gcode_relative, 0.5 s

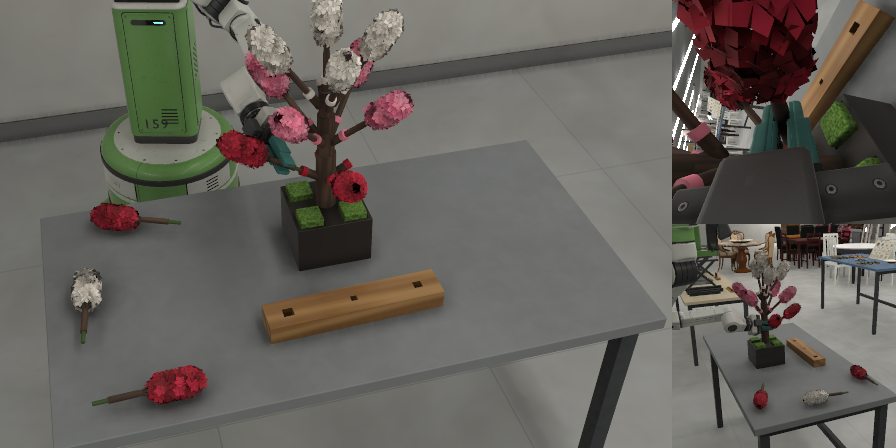R 677 384 925, 86 44 -26, 2 -54 -84, 12. Base. Camera 2178 473 2005, -77 1 -63, 0 100 1

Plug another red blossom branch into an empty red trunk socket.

G91 G1 X-2.8 Y10.0 Z-7.9 A0.0 B0.0 C0.0 S6.6
